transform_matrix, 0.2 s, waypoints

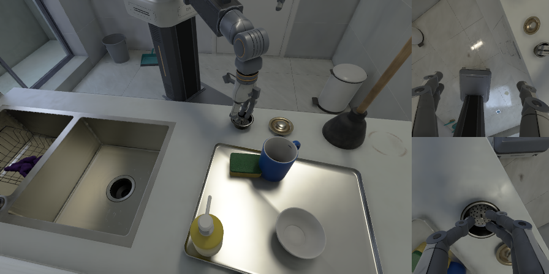R 603 -378 194, 0 0 -100, -1 100 0, 18, tips 0 -18 146, 12 17 147, -12 17 147. L 537 -61 445, 0 0 -100, 0 -100 0, 126, tips 0 75 145, 12 -74 147, -12 -74 147. Camera 852 -794 679, -45 44 -78, 73 68 -4
right matrix: -1.000 -0.008 0.004 0.603 -0.008 1.000 0.001 -0.378 -0.004 0.001 -1.000 0.194; gripper: 0.018; thumb: 0.000 -0.018 0.146; index: 0.012 0.017 0.147; middle: -0.012 0.017 0.147
left matrix: 1.000 0.000 -0.001 0.537 0.000 -1.000 0.001 -0.061 -0.001 -0.001 -1.000 0.445; gripper: 0.126; thumb: 0.000 0.075 0.145; index: 0.012 -0.074 0.147; middle: -0.012 -0.074 0.147

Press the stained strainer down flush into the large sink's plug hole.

right matrix: -1.000 -0.008 0.005 0.603 -0.008 1.000 0.001 -0.378 -0.005 0.001 -1.000 0.190
